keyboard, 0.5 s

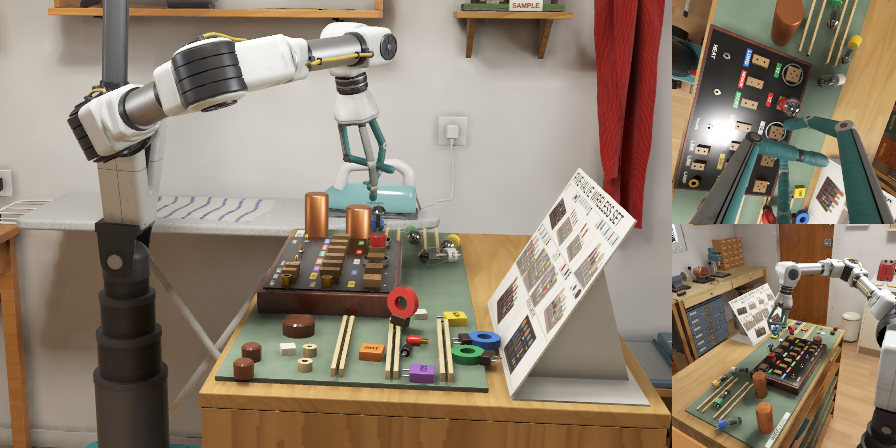R 66 332 1705, 16 97 20, 95 -10 -31, 49, tips 0 53 155, 4 3 193, -29 17 200. Base. Camera 527, 0 23 97, 100 -1 0

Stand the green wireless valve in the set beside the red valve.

> d35 r21 w79 i10 e16 j6 z19 index 18 10 4
